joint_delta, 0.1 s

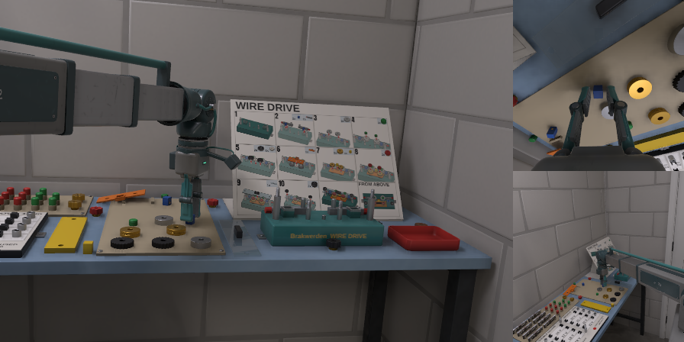R joints 32 86 139 143 0 -86 -94, 677 -395 26, 0 0 -100, -88 47 0, 27. Torso joints 679. Base. Camera -416 -306 331, 96 -20 -19, -19 -98 6

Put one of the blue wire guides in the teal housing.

R500496500500500504500500
